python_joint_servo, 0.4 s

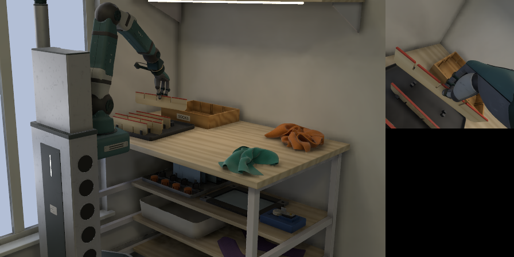R joints -17 7 119 18 6, 533 160 138, -3 6 -100, 98 20 -2, 0, tips 15 38 124, 21 52 125, 4 53 124. Torso joints 488. Base. Camera -1056 -1579 587, 70 67 -25, 70 -72 1
arm.servo_j([-0.290, 0.121, 2.073, 0.319, 0.107])
arm.gripper.move(0.000)
arm.move_thumb(0.015, 0.038, 0.124)
arm.move_index(0.021, 0.052, 0.125)
arm.move_middle(0.004, 0.053, 0.124)
torso.move(0.488)
base.move(0.000, 0.000, 0.000)

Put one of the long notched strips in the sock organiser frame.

arm.servo_j([-0.214, 0.308, 1.796, 0.494, 0.107])
arm.move_thumb(0.016, 0.048, 0.121)
arm.move_index(0.020, 0.044, 0.122)
arm.move_middle(0.004, 0.050, 0.123)
